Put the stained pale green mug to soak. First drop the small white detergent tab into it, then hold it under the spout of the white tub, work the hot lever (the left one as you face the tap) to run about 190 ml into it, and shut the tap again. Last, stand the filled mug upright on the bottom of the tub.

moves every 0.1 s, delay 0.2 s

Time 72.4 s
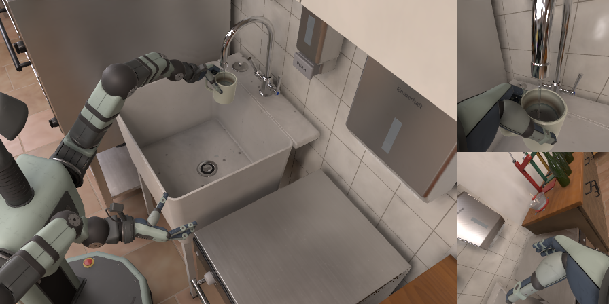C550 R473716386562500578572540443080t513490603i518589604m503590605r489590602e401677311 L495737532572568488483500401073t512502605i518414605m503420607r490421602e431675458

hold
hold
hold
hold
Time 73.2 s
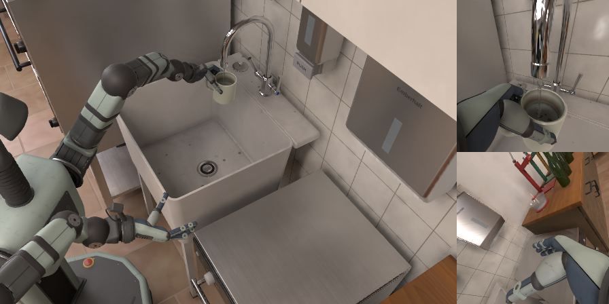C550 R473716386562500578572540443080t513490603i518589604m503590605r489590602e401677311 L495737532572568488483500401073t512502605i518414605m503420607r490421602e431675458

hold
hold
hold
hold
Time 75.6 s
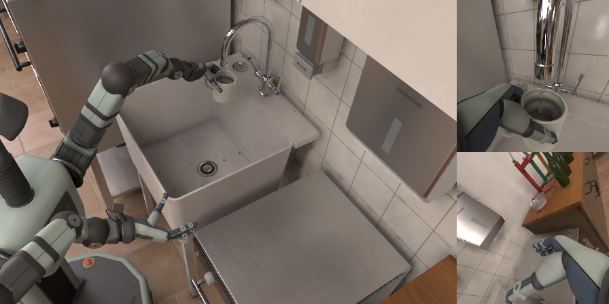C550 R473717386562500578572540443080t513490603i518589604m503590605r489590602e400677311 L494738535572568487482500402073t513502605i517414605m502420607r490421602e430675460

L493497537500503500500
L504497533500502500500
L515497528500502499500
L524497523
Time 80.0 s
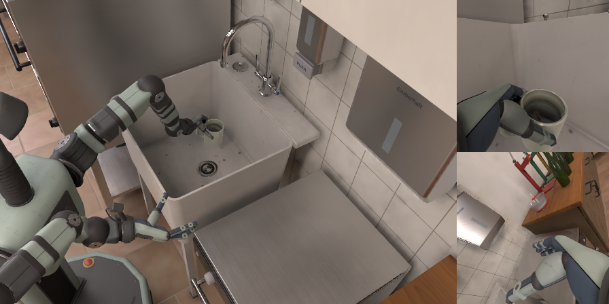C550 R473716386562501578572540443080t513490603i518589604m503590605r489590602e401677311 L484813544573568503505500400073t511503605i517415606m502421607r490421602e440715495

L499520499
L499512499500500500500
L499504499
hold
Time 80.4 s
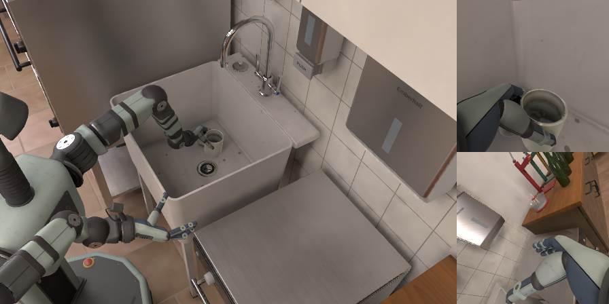C550 R473716386562501578572540443080t513490603i518589604m503590605r489590602e400677311 L484827544573568505507500400073t510503605i517415606m502421607r490421602e440728499

L499498499
Lt505468500
hold
hold
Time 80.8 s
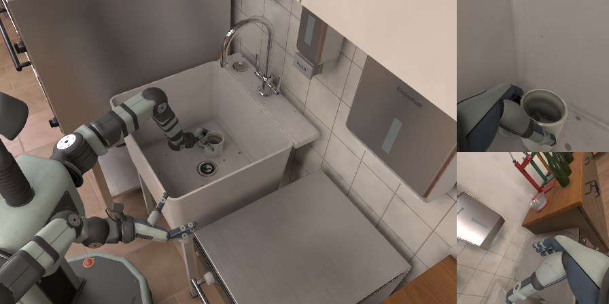C550 R473716386562500578572540443080t513490603i518589604m503590605r489590602e400677311 L484829544573568505507500400073t510503605i517415606m502421607r490421602e440730499

hold
hold
L499496499
hold
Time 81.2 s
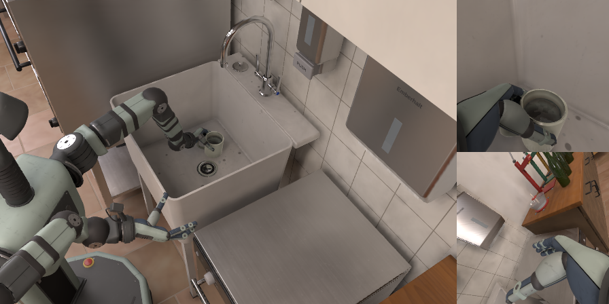C550 R473717386562500578572540443080t513490603i518589604m503590605r489590602e400677311 L484829544573568505507500400073t511503605i517415606m502421607r490421602e440730499

hold
hold
L499499500
L499501500
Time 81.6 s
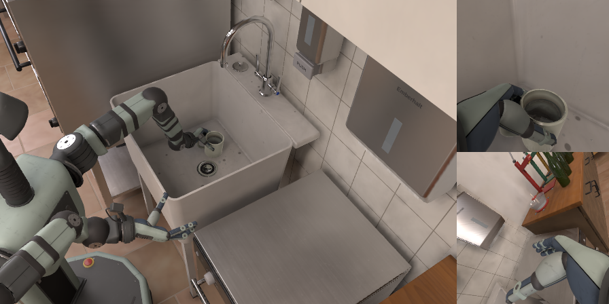C550 R473717386562500578572540443080t513490603i518589604m503590605r489590602e400677311 L484828544573568505507500400073t511503605i517415606m502421607r490421602e440730499

L498502500
L498502499
L498502499
L499503499
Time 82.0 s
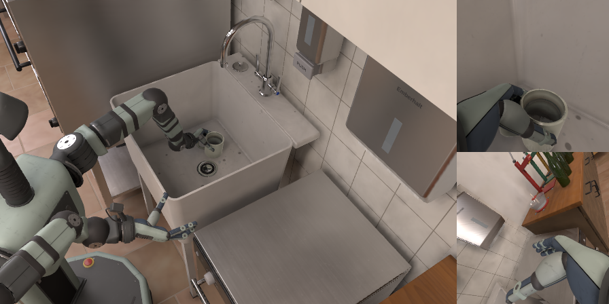C550 R473717386562501578572540443080t513490603i518589604m503590605r489590602e400677311 L484830544573568505507500400073t511503605i517415606m502421607r490421602e440731499

L499504500
L499497500
hold
hold
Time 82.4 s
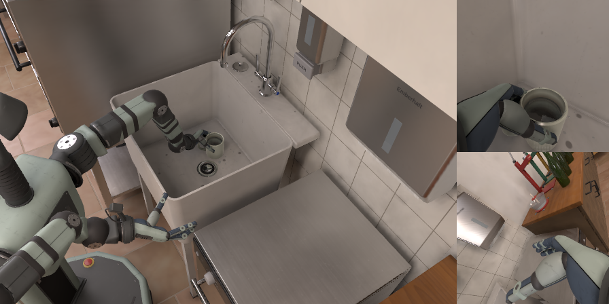C550 R473716386562500578572540443080t513490603i518589604m503590605r489590602e400677311 L484831544573568505507500400072t513503605i518415606m502421607r490421602e440733499

hold
hold
hold
L499498499t502476501i499508502m501506500
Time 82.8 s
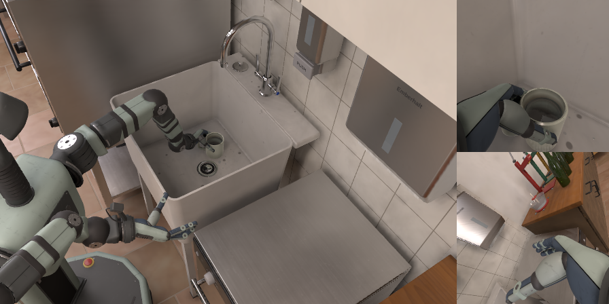C550 R473717386562501578572540443080t513490603i518589604m503590605r489590602e401677311 L484831544573568505507500400072t512503605i518415606m502421607r490421602e440732499

Lt501492501i500503501m500502500
Lt500501500i500499500m500499500
Lr500499500
Lt501500500i500499500m500499500r500498500
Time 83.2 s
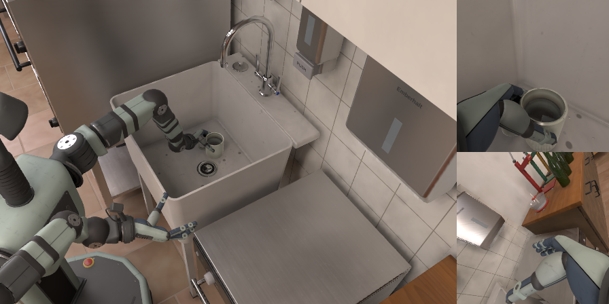C550 R473716386562500578572540443080t513490603i518589604m503590605r489590602e400677311 L484831544573568505507500400073t512503605i517415605m502421607r490421602e440732499

Lt501499500m500499500
Lt501501500i501497499m500497500r500496500
Lt501506498i501491495m500491499r500493500
Lt501509496i501489494m501488497r500489498
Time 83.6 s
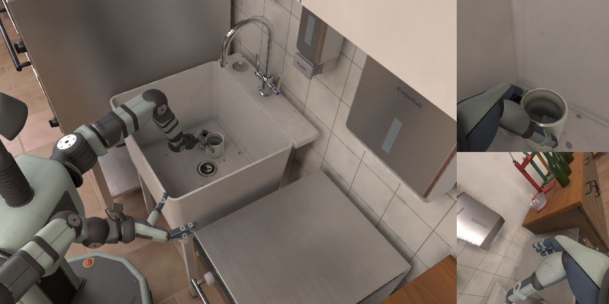C550 R473716386562500578572540443080t513490603i518589604m503590605r489590602e400677311 L484831544573568505507500400077t512506604i517413605m502420607r490419602e440732499

Lt501507497i500493496r500490498
Lt500504498i500498499
Li500502501
Li500503502
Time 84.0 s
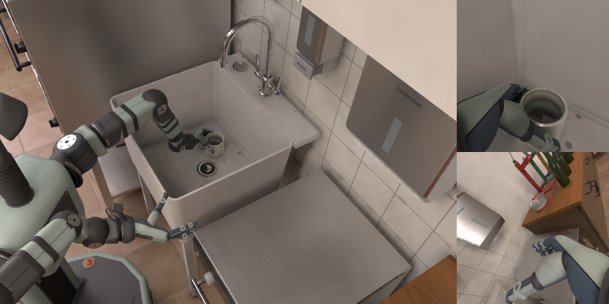C550 R473716386562500578572540443080t513490603i518589604m503590605r489590602e401677311 L484831544573568505507500400081t513514601i518404600m503408604r490408600e440732499

L496495499
L492489499
L486479498
L481470497
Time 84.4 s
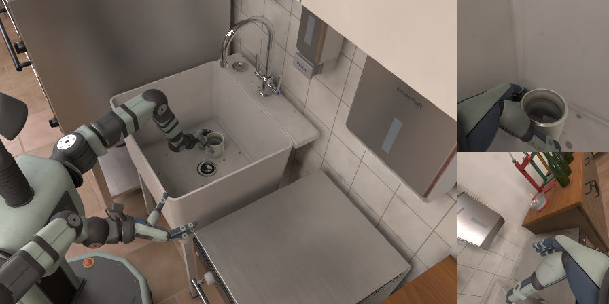C550 R473717386562500578572540443080t513490603i518589604m503590605r489590602e401677311 L483830544573568505507500400081t513514601i518406602m503407604r490406600e440731499

L479462497
L480457497
L484453497
L489449497
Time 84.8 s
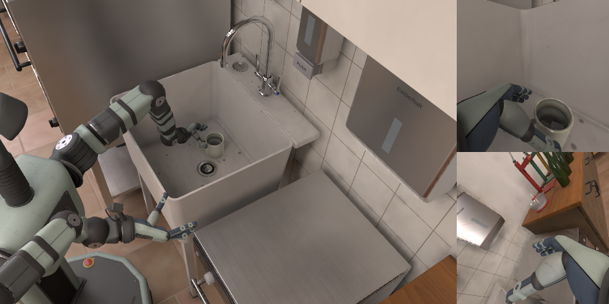C550 R473716386562500578572540443080t513490603i518589604m503590605r489590602e401677311 L476818543573568505507500400081t513514601i518407602m503407604r490406600e439719497

L492447497500501500500
L494446497
L494446497
L494446497
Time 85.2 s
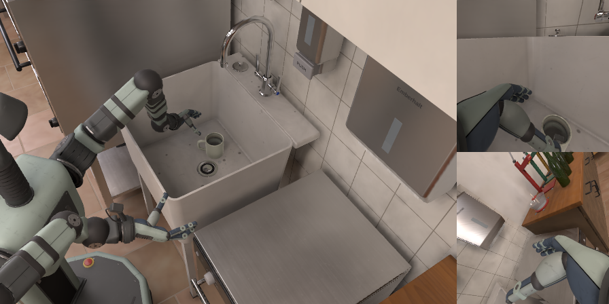C550 R473717386562500578572540443080t513490603i518589604m503590605r489590602e401677311 L471797542573568505507500400081t513514601i518407602m503407604r490406600e440701487

L495446497
L495447497
L495452497e485474471
L495458498
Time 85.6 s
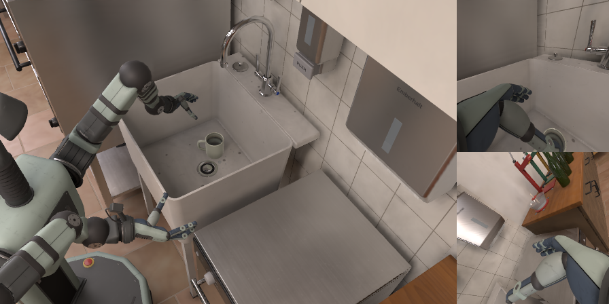C550 R473716386562500578572540443080t513490603i518589604m503590605r489590602e401677311 L469773541573568505507500400081t513514601i518407602m503407604r490406600e435685475

L497470498
L498482499
L498492500
L499496500
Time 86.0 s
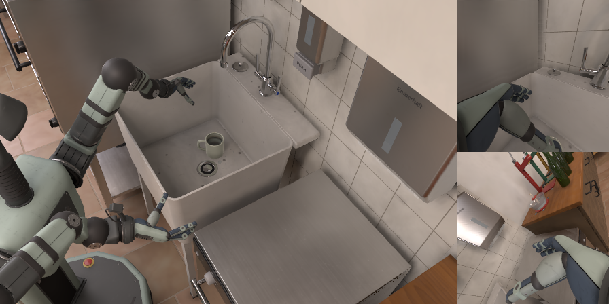C550 R473716386562500578572540443080t513490603i518589604m503590605r489590602e401678311 L467755540573568505507500400081t513514601i518407602m503407604r490406600e428675465

hold
L499499499
hold
hold
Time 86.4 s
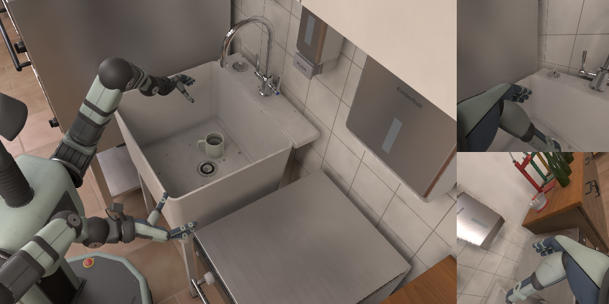C550 R473716386562500578572540443080t513490603i518589604m503590605r489590602e401678311 L467753540573568505507500400081t513514601i518407602m503407604r490406600e428674464

hold
L499501500
hold
hold
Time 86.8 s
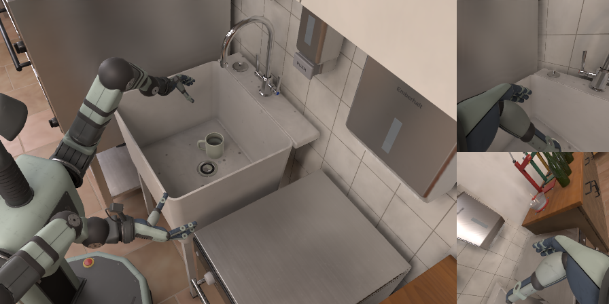C550 R473716386562500578572540443080t513490603i518589604m503590605r489590602e401678311 L467754540573568505507500400081t513514601i518407602m503407604r490406600e428674464

hold
hold
hold
hold
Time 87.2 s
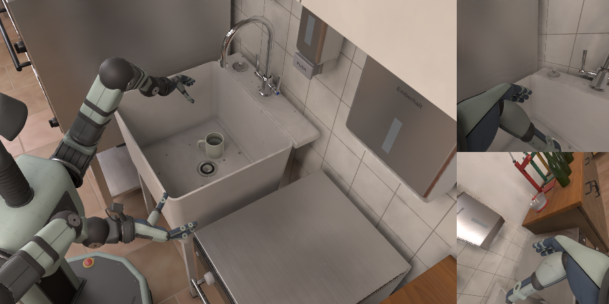C550 R473716386562500578572540443080t513490603i518589604m503590605r489590602e401678311 L467754540573568505507500400081t513514601i518407602m503407604r490406600e428675464

hold
L498499499
hold
hold
